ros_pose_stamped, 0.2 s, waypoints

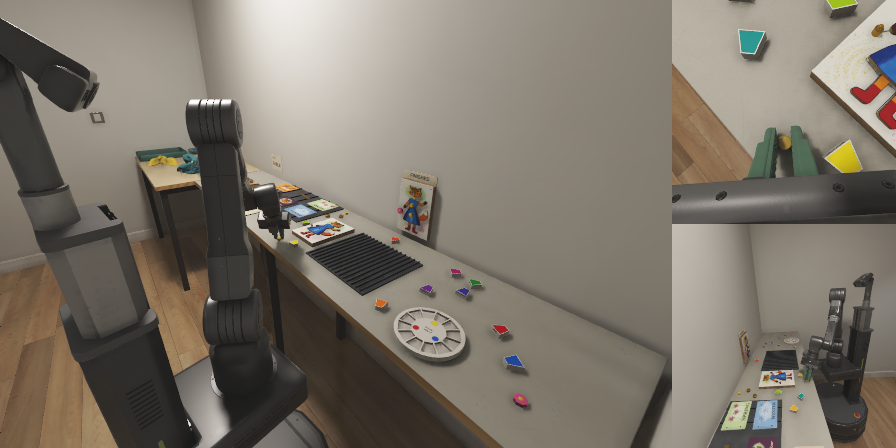R 421 328 829, 35 32 -88, 68 -74 0, 14. Base. Camera -177 -565 1342, 65 64 -40, 70 -72 -1
pose: {position: {x: 0.4209, y: 0.3278, z: 0.8292}, orientation: {x: -0.903, y: -0.353, z: -0.229, w: 0.089}}
gripper: {position: 0.0141}
base: {forward: 0.0000, left: 0.0000, turn_left: 0.000}

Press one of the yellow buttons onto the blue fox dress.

pose: {position: {x: 0.4362, y: 0.3226, z: 0.8578}, orientation: {x: -0.907, y: -0.341, z: -0.230, w: 0.086}}
gripper: {position: 0.0067}
